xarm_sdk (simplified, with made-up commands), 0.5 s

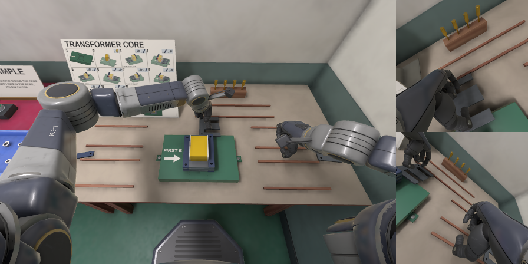R 382 -271 113, 0 0 -100, 100 0 0, 16, tips 17 25 107, 17 69 107, 7 44 74, -10 40 66, -21 39 59. L 531 -49 41, -26 -20 -95, -97 2 26, 28, tips 16 -17 107, 16 -76 108, 6 -44 74, -9 -40 66, -21 -39 60. Base. Head 0 55. Camera 105 -1 591, 57 0 -82, 0 -100 0
right.set_servo_cartesian([381.7, -270.8, 113.2, 179.9, 0.0, 89.9])
right.set_gripper_position(145)
right.move_thumb(17.4, 25.2, 106.6)
right.move_index(17.2, 69.2, 107.2)
right.move_middle(6.6, 43.8, 74.3)
right.move_ring(-9.8, 39.9, 65.7)
right.move_little(-21.0, 38.8, 59.4)
left.set_servo_cartesian([531.3, -49.3, 41.3, 164.7, -11.3, -87.9])
left.set_gripper_position(245)
left.move_thumb(15.6, -17.1, 106.7)
left.move_index(16.3, -76.0, 108.0)
left.move_middle(6.4, -43.7, 73.9)
left.move_ring(-9.5, -40.0, 65.6)
left.move_little(-21.2, -39.4, 59.5)
base.move(0.0, 0.0, 0.0)
head.move(-0.1, 55.1)

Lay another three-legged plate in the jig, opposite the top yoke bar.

right.set_servo_cartesian([382.2, -270.8, 113.0, 179.9, 0.1, 89.9])
right.set_gripper_position(146)
right.move_thumb(17.4, 25.1, 106.6)
right.move_middle(6.6, 43.9, 73.6)
right.move_ring(-9.8, 40.0, 65.3)
right.move_little(-20.7, 38.8, 59.4)
left.set_servo_cartesian([531.4, -48.9, 14.3, 164.7, -11.3, -87.9])
left.move_thumb(14.9, -17.5, 106.2)
left.move_index(16.3, -76.1, 108.0)
left.move_middle(6.4, -43.7, 74.0)
left.move_ring(-9.5, -40.0, 65.7)
left.move_little(-21.0, -39.4, 59.6)
base.move(-0.1, 0.0, 0.0)
